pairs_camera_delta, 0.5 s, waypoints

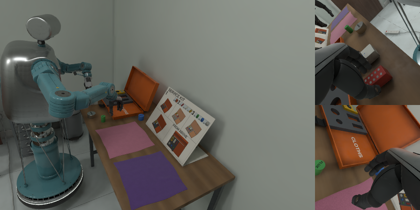R -262 39 1166, -12 87 47, 40 -39 83, 60, tips 15 9 124, 21 84 125, 4 84 125. L -549 -83 1482, -12 87 47, -52 -46 72, 40, tips 16 -20 124, 21 -74 125, 4 -75 125. Base. Camera 730, 12 -88 -47

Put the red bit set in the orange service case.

R: grip=+1 thumb thumb_x=+0 thumb_y=+1 thumb_z=+0 index index_x=+0 index_y=+0 index_z=+0 middle middle_x=+0 middle_y=+0 middle_z=+0 | L: position x=-1 y=+9 z=+5 rotation rx=+0.0 ry=+0.0 rz=-0.1 grip=-2 thumb thumb_x=+0 thumb_y=-2 thumb_z=+0 index index_x=+0 index_y=+3 index_z=+0 middle middle_x=+0 middle_y=+4 middle_z=+0
